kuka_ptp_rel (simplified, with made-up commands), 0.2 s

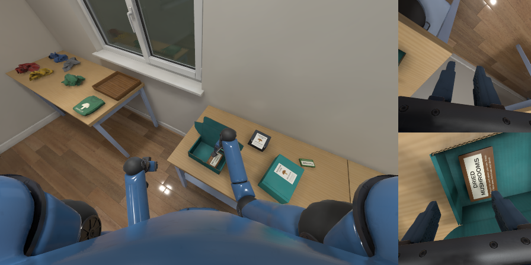R joints -11 6 104 -1 -109 48, 463 -143 131, 2 -2 -100, 61 79 -1, 82. L joints 12 -19 132 4 -93 -12, 375 265 163, 35 1 -94, 0 100 1, 31. Torso joints 825. Base. Head 0 55. Camera 103 1 890, 57 0 -82, 0 -100 0

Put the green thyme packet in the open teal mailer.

R: PTP_REL {A1 4.72, A2 -4.64, A3 6.50, A4 -1.27, A5 -1.33, A6 -0.37}
R: GRIP(79.3)
L: PTP_REL {A1 0.16, A2 0.06, A3 -0.10, A4 0.09, A5 0.00, A6 -0.14}
